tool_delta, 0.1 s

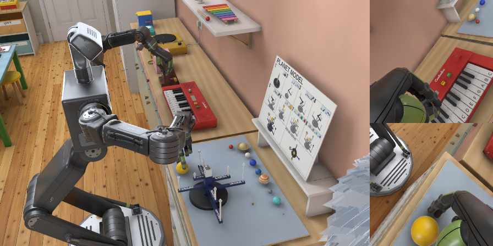R -63 975 1187, 10 89 -44, -20 45 87, 67, tips 15 6 124, 24 88 126, 7 88 126, -10 41 66, -21 39 60. L -141 787 1690, 0 100 0, -98 0 20, 0, tips 15 -43 124, 24 -51 125, 5 -51 125, -10 -41 61, -22 -40 55. Base. Camera 1802, -3 54 84, 100 5 0

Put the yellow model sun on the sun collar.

R500503504500500500500t500500500i500500499m500500499r500500499l500500499 L500500500500500500501t500497499i500502500m501502499r500500500l501500499
